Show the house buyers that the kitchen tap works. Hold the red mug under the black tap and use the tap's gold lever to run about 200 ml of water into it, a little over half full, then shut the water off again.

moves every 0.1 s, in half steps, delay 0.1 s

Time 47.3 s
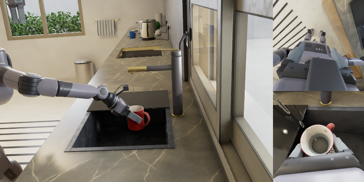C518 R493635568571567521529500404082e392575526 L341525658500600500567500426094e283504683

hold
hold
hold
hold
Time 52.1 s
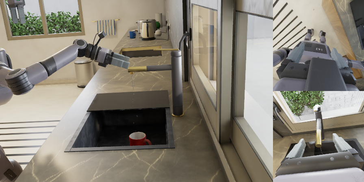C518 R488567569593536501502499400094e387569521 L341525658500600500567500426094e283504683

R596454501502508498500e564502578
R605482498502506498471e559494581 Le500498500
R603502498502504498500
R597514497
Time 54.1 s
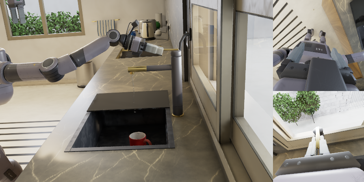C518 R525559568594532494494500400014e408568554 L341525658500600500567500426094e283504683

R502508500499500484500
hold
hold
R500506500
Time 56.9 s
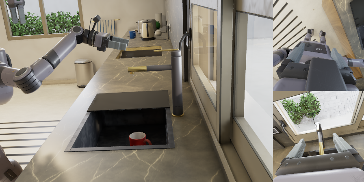C518 R488550569596526494494500400094e391570525 L341525658500600500567500426094e283504683

hold
hold
hold
hold
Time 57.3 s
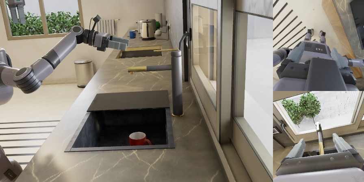C518 R488550569596526494494500400094e391570525 L341525658500600500567500426094e283504683

hold
hold
hold
hold
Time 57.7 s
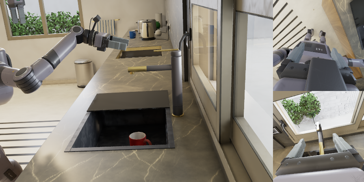C518 R488550569596526494494500400094e391570525 L341525658500600500567500426094e283504683

hold
hold
hold
hold
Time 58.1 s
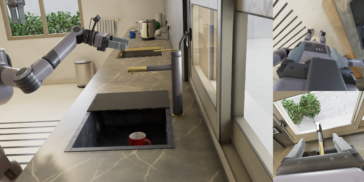C518 R488550569596526494494500400094e391570525 L341525658500600500567500426094e283504683

done
